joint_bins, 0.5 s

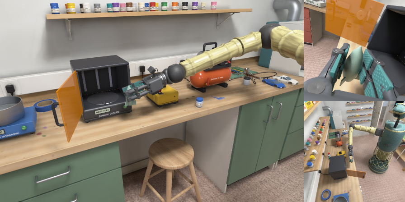R joints 113 79 51 115 12 -3 73, 766 -349 949, 75 60 -27, 63 -78 0, 32. Torso joints 577. Camera 400 377 1278, 31 -86 -41, -94 -33 -2

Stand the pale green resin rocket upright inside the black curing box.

151 108 108 144 151 209 144 65 128
